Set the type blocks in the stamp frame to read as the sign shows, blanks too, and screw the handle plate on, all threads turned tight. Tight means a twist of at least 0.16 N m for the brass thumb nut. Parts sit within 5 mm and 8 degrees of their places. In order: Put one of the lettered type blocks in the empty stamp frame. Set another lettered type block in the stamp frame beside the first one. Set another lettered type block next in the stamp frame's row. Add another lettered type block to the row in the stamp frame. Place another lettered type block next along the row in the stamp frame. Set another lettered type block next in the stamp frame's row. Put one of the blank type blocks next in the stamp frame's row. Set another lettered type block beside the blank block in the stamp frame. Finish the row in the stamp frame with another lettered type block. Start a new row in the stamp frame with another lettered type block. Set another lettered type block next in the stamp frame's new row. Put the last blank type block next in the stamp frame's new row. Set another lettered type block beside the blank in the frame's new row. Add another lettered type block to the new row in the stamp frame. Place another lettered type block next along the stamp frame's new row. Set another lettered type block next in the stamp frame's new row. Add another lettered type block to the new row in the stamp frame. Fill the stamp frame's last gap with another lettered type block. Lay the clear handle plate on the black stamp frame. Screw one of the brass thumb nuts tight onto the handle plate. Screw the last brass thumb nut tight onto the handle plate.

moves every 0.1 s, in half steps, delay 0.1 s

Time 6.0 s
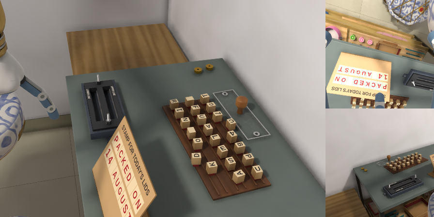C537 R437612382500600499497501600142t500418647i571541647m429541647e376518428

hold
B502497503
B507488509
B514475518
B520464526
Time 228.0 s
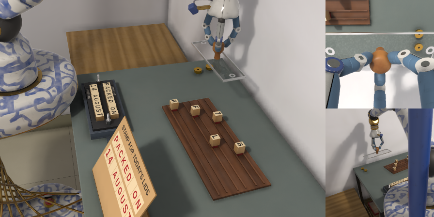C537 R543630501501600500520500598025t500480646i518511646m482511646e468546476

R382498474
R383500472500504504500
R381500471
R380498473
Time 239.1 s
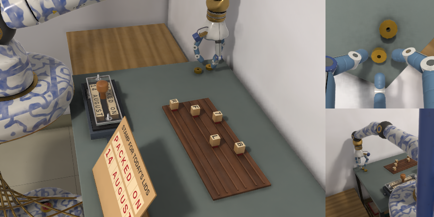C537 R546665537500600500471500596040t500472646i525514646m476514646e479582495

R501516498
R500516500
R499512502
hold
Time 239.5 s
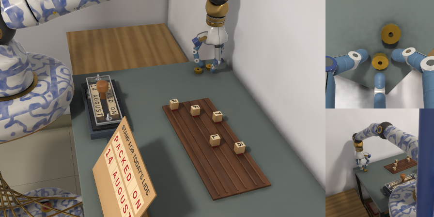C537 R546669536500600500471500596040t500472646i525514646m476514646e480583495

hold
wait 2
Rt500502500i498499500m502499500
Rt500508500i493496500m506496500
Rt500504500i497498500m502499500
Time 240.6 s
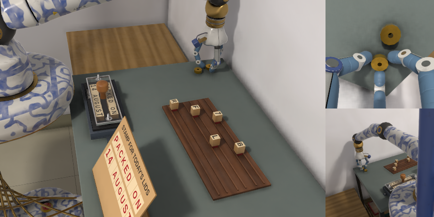C537 R546669536500600500471500596028t500479646i519511646m481511646e480584495

Rt500503499i497498499m503499499
Rt500507497i492495496m508496496
Rt500510496i487493494m513493494
Rt500511495i486492493m514492493
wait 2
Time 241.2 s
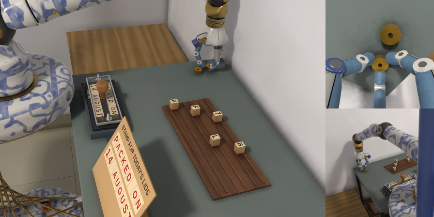C537 R546669536500600500471500596020t500483646i516509646m484510646e480584495

R500488500
R498472499501498498500i488494494
R487450494501490498500
R475432488500480500500
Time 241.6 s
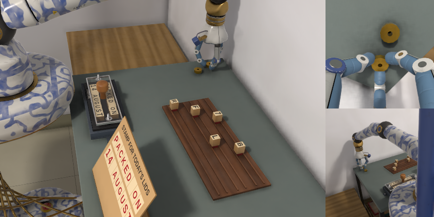C537 R546667536500600500470500595020t500483646i516509646m484510646e480582495

R451428481500466500500
R431436473500452500500
R419450465499446502500
R413464464499446502500
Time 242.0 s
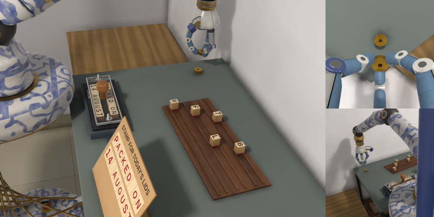C537 R538654533501600500452500588020t500483646i515509646m484510646e474561487

R408474464501444503500
R406478461501444503500
R406484461499444502500
R405490463499444502500
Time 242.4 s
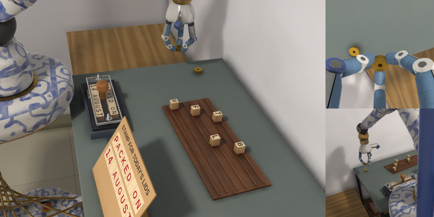C537 R519647526501600501420500560020t500483646i515509646m484510646e463544476

R405494463499446502500
R406496461499446502500
R406498461499444502500
R407498462499444502500
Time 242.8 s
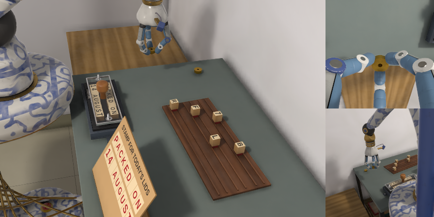C537 R495644516501600500402501518020t500483646i515509646m484510646e451532468

R406500461501446503500
R405500463500448504500
R410500465498460504500
R422500469499474502500
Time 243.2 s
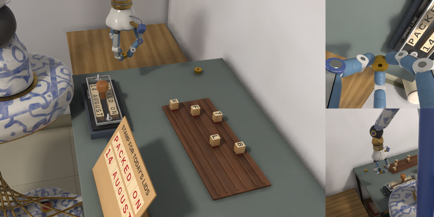C537 R477644509501600501402501482020t500483646i515509646m484510646e437524463

R453500482
Rt500509496i487494494m513491493
hold
hold
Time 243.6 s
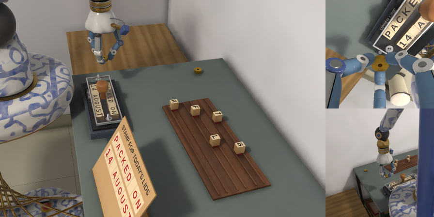C537 R463645504501600500406501466020t500483646i515509646m484510646e427521464

R500498500
R500498500500498500500
B496500500
R500500500 B487500500
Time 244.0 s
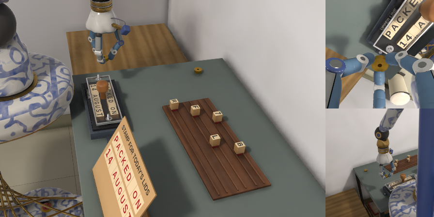C537 R463644504500600500406500465020t500483646i515509646m483509646e427521463

B478500500
B479500500
hold
hold
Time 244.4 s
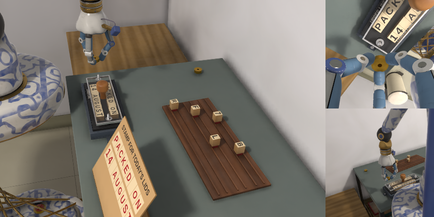C537 R456644502500600500406500465020t500483646i515509646m483509646e420521461

Ri489494494m514493493
hold
hold
hold
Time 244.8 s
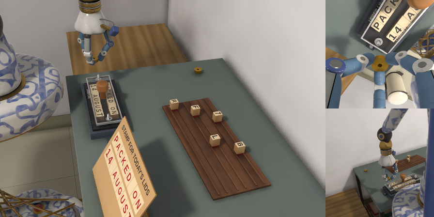C537 R456644502500600500406500465020t500483646i515509646m483509646e420521461

R500516500
R500530500
R502528501
R500518500
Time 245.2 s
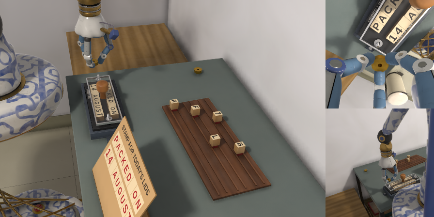C537 R456647502500600500406500465020t500483646i515509646m483509646e424522461

hold
hold
R500500500
hold
hold
